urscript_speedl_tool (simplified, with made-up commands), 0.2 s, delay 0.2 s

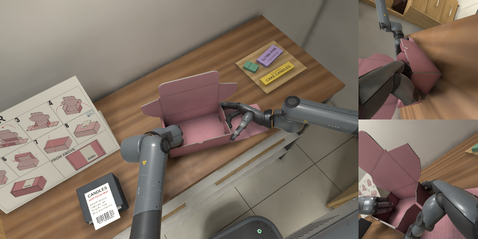R 99 821 423, -88 27 -40, -38 11 92, 96, tips 14 -16 120, 31 128 112, 6 124 121, -12 40 105. L -96 829 381, -18 84 52, -96 -4 -27, 3, tips 15 -27 125, 24 -46 116, 6 -47 115, -14 -44 56. Base. Camera 858, -7 88 48, 100 7 0

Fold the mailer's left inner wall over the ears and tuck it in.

right: speedl(in_tool([0.000, 0.000, 0.000, 0.00, 0.00, 0.00]), a=5)
right: rq_move(0)
right: set_thumb([0.000, 0.000, 0.000])
right: set_index([0.000, 0.000, 0.000])
right: set_middle([0.000, 0.000, 0.000])
right: set_ring([0.000, 0.000, 0.000])
left: speedl(in_tool([0.000, 0.000, 0.000, 0.00, 0.00, 0.00]), a=5)
left: rq_move(222)
left: set_thumb([-0.024, 0.119, 0.021])
left: set_index([0.002, -0.019, 0.012])
left: set_middle([0.000, -0.017, 0.011])
left: set_ring([0.000, -0.003, -0.005])
set_base([0.000, 0.000, -0.01])
